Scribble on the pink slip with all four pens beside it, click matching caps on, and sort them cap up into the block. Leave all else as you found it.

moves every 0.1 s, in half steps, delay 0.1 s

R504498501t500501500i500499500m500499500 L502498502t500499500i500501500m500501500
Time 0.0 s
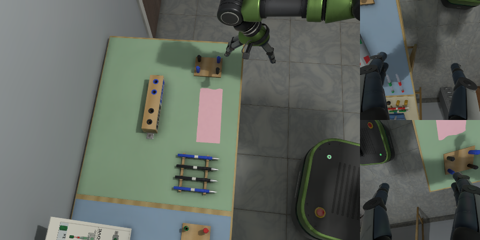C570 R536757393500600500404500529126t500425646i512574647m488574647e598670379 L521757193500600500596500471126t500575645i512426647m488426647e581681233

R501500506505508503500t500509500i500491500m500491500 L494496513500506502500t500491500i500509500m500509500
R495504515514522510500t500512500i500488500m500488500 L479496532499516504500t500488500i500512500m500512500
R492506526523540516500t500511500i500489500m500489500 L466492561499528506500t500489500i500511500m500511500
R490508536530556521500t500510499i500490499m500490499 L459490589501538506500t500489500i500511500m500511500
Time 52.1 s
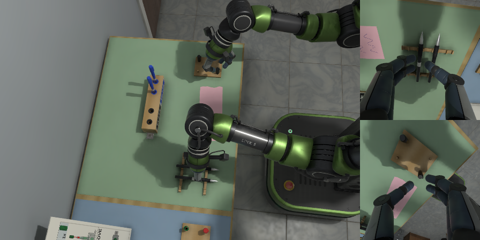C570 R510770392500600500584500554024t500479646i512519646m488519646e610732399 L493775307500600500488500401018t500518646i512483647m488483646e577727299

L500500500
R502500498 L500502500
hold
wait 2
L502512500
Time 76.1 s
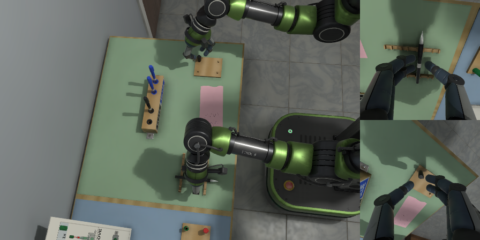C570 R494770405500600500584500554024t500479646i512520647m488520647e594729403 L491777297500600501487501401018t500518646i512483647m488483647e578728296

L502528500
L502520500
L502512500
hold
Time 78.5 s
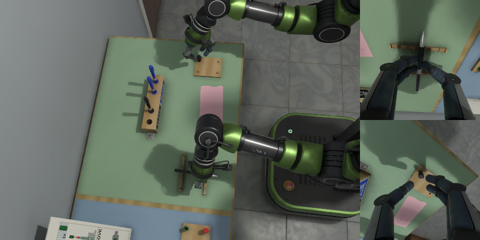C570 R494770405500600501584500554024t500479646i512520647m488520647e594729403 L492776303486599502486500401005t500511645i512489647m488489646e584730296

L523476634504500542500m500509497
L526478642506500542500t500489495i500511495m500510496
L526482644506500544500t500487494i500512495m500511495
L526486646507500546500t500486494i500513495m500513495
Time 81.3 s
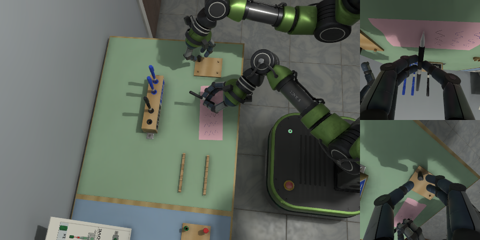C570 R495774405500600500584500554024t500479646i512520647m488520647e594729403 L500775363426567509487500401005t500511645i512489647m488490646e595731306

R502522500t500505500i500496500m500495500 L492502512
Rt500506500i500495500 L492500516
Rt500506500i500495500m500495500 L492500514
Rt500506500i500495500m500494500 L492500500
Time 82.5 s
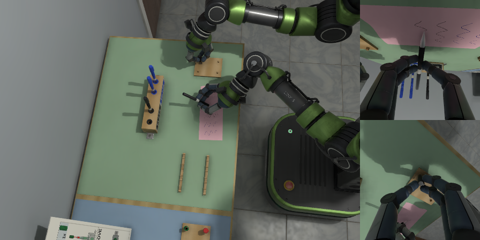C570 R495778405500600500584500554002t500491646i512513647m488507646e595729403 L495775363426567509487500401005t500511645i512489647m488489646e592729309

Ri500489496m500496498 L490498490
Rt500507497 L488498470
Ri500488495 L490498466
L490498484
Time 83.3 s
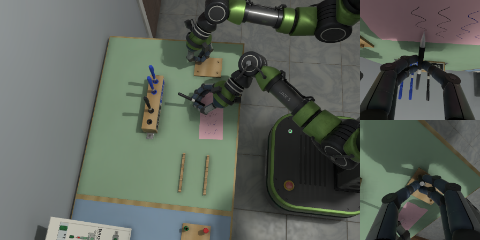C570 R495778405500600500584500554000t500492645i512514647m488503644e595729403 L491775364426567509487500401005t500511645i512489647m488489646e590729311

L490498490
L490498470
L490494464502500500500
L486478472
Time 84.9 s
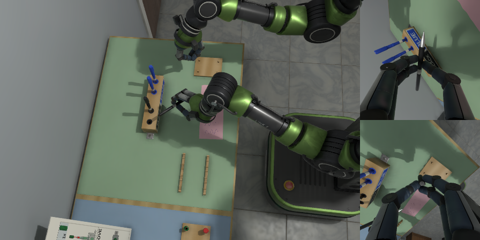C570 R485756393501600502584498554000t500492645i512514647m488503644e581724399 L476761354435561546531576443005t500511645i512489647m488490646e583729301

R443430423502500498500 L472476478580470477500i500509496m500509496
R443430423502500498500 L474478478580470477500i500510496m500510496
R443428423502500498500 L472478478580470477500i500509496m500509496
R443430423504500498500 L470482478580470477500t500489495i500510496m500510496
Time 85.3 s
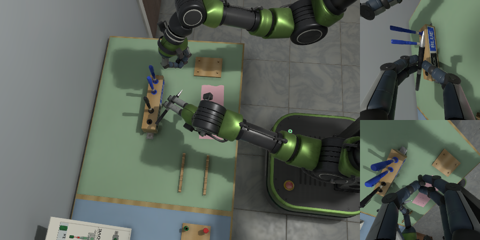C570 R475745381503600503584496554000t500492645i512514647m488503644e568716394 L471757351433546558549587488005t500511645i512489647m488490646e582729296

R443430423 L468488478580468477500
R441430423 L466494478580468477500t500490496i500509496m500509496
R443430423502500500500 L464498476580468477500t500489496i500510496m500510496
R445438417502500498500t500506498i500487495 L464500476580470477500t500490496i500509496m500509496
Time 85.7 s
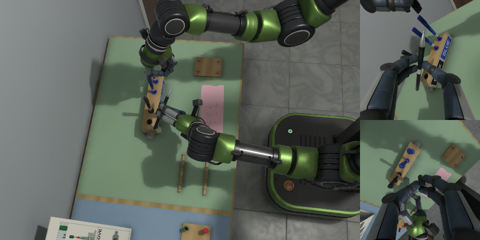C570 R465734368504600505584494554000t500492645i512514647m488503644e556706387 L465755348427528562558574535005t500511645i512489647m488490646e581729293

R447450413 L462500478580470477500t500489495i500510496m500510496
R453468407502500500500 L462500478580468477500t500487494i500512495m500512495
R461484406 L462500478580468477500t500486493m500513494
R471496416 L466500480574470479500i500513494
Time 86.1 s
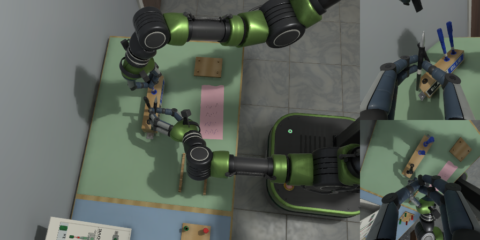C570 R456726354505600506584492554000t500492646i512513647m488503644e547694379 L458755344419511558557541571005t500511645i512489647m488490646e579728292

R477502428 L470500482566474481500i500513495
R485504444 L478500488550480485500t500486494
R490504460 L486500492536486490500t500491496i500509496m500509496
R496502476 L492498496522492494500
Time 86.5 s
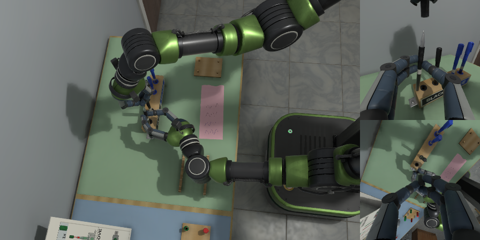C570 R451727342505600507584492554000t500492646i512513647m488503644e544687374 L453755341412502548548507587004t500511645i512489647m488490646e576727292

hold
L500498500504498500500
L502498502
hold
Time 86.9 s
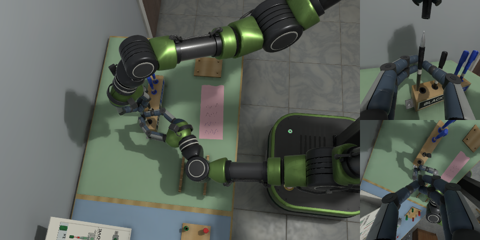C570 R451727340505600507584492554000t500492646i512513647m488503644e544686373 L452755340411500546546500589005t500512645i512490646m488490646e575727292

hold
hold
hold
R504498504 L504498504
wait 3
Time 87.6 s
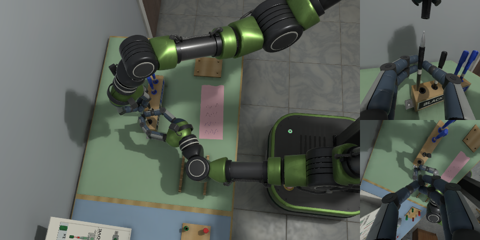C570 R451727340505600507584493554000t500492646i512513647m488503644e544686373 L452755341411500546546500589005t500512645i512490646m488490646e576727292

hold
R500508502502500496500 L502502502
R500518502504500494500 L502506502500500498500
R498526502504500492500 L500506504
R500530500504500494500 L500506502498500498500
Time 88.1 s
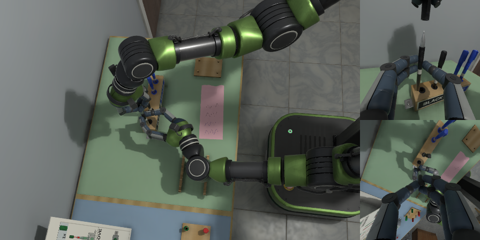C570 R451729340506600507584491554000t500492646i512513647m488503644e543685373 L452755341411500546546500589005t500512645i512490646m488490646e576727293

R500532502
R502532502502500498500
R504528502
R504526502
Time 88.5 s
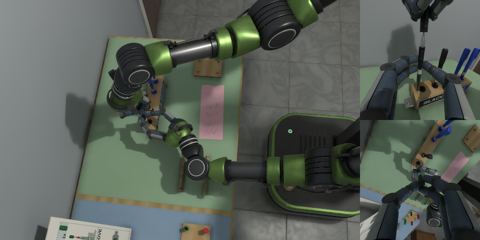C570 R450735340510599509583487554000t500492646i512513647m488503644e542682372 L452756341411501546546500589005t500512645i512490646m488490646e575727293

R504522502
R502516502t500505498i500490496
R502508502t500502499i500497499m500499500
Rt500499500i500501500m500501500
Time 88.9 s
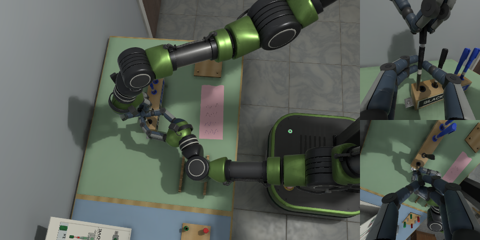C570 R450738340510599510583487554000t500492646i512513647m488503644e542682372 L452756341411502546546500589005t500512645i512490646m488490646e575727293

R504500502t500498500i500502500m500503500
Rt500497500i500503500m500504500
Rt500496500i500504500m500505501
Rt500490499i500508499m500512501
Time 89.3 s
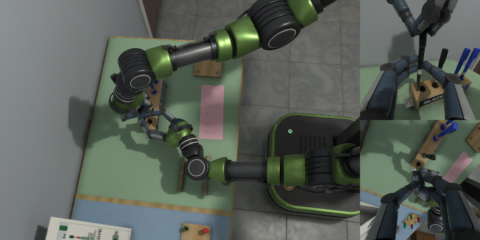C570 R450739340510599510583487554005t500489646i512516648m488506644e542682372 L452756341411502546546500589005t500512645i512490646m488490646e575727293

Ri500504499m500511501
Ri500501499m500509501
Rt500498500i500498500m500505501
R504496502m500503501
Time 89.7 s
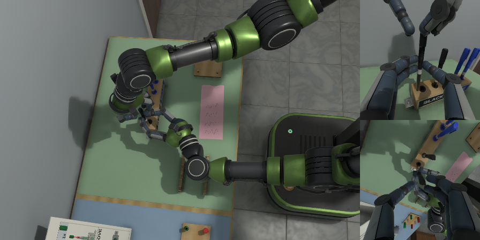C570 R450739340510599510583487554022t500480645i512520647m488517646e542682372 L452756341411502546546500589005t500512645i512490646m488490646e575727293

R504488502
R504480502
R504472502
R506468504498500502500
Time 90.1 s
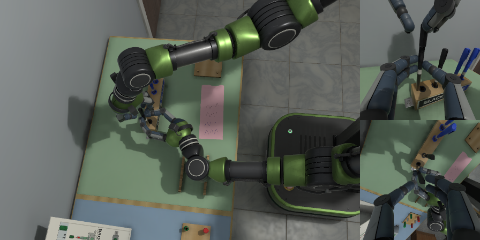C570 R450737340510599510583487554022t500480645i512519647m488519646e542682372 L452756341411502546546500589005t500512645i512490646m488490646e575727293

R516472518492500508500
R530480534484500516500
R534490536482500516500
R526496528
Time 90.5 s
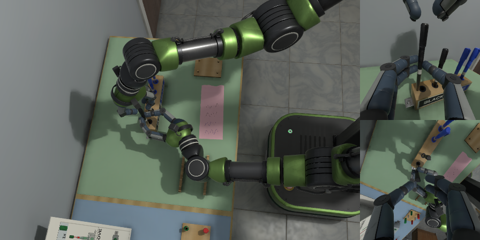C570 R452733343504600505584494554022t500480645i512519647m488519646e545689374 L452756341411502546546500589005t500512645i512490646m488490646e575727293

R516504512
R506510504498500502500
R504516500
R502516502
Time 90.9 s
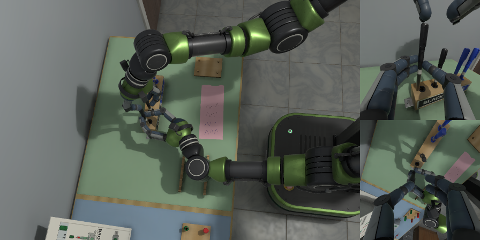C570 R455734345500600500584499554022t500480645i512519647m488519646e550697378 L452756341411502546546500589005t500512645i512490646m488490646e575727293

R504516502
R504518504
R504520504t500499501 Lt500489496i500509497
Rt500498502 Lt500487495i500510496m500511495
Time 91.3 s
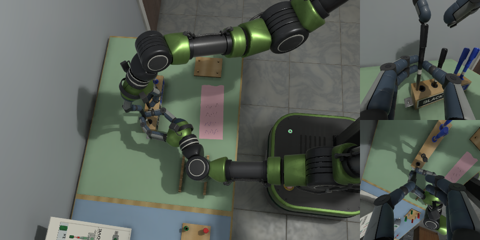C570 R454735344499600500584501554020t500482644i512519647m488519646e551698378 L452756341411502546546500589005t500512645i512490646m488490646e575727293

R504510504 Lt500486494i500511496m500512495
R506498502t500496502 Lt500485493i500512495
R506484502
R506472502t500496502
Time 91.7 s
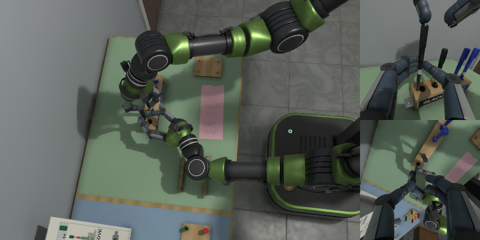C570 R454735345499600500584501554021t500481645i512519647m488519646e551698378 L452756341411502546546500589004t500511645i512490646m488490646e575727293

R504468502 Lt500488495i500510496m500511495
R504474502t500501500 Lt500490497i500508497m500509497
Rt500502499 L504498502
Lt500490496m500509496
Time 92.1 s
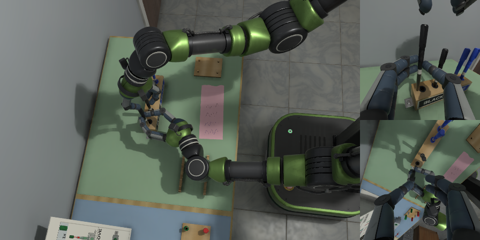C570 R455731345500600500584500554023t500479646i512519647m488519646e550697378 L452756341411501546546500589005t500512645i512490647m488490646e575727293

hold
hold
L504494508
L506490512500500498500
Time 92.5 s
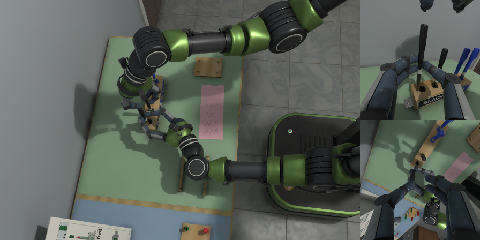C570 R455731345500600500584499554022t500480646i512519647m488519646e550697378 L452756341411502546546500589005t500512645i512489647m488490646e575727293

L506490518
L506494520
L506500516
L504504510
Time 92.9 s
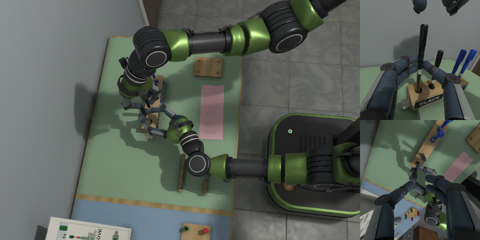C570 R455731345500600500584500554022t500480646i512519647m488519646e550697378 L452755344411502546546500589005t500512645i512489647m488490646e576727293

L502510504
L502514502
L502520500
L502526500
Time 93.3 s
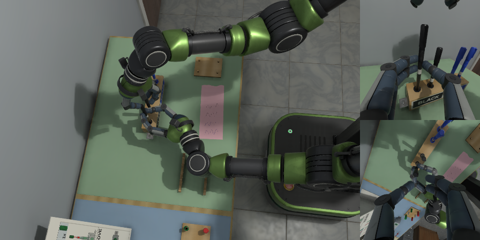C570 R455731345500600500584500554022t500480646i512519647m488519646e550697378 L452758345411502546546499589005t500512645i512490647m488490646e575727294

L502532500
L502536502
L502532502
L504526502
